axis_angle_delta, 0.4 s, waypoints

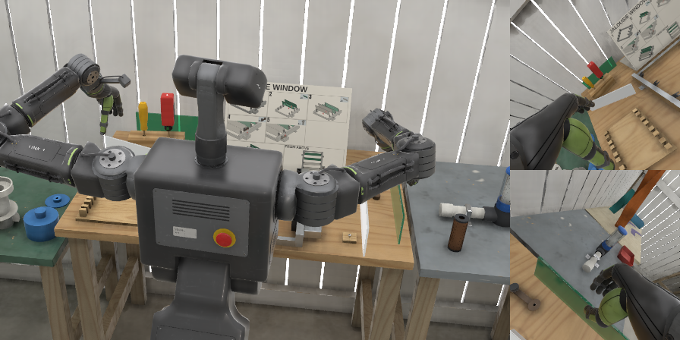R 589 -443 130, 1 0 -100, 25 -97 0, 30, tips 15 24 124, 21 69 125, 4 69 125, -12 70 122, -27 72 109. L 424 390 300, -1 0 -100, -100 1 1, 96, tips 15 12 123, 21 -106 124, 4 -106 125, -13 -107 122, -28 -104 102. Base. Camera -1086 -275 1134, 84 14 -52, 18 -98 3

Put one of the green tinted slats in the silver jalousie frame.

right position: -0.2 0.1 -1.6; gripper: 2.5; thumb: 0.0 0.5 0.0; index: 0.0 -0.4 0.0; middle: 0.0 -0.4 0.0; ring: 0.0 -0.5 0.0; little: 0.0 -0.5 0.0
left position: 0.0 0.0 0.0
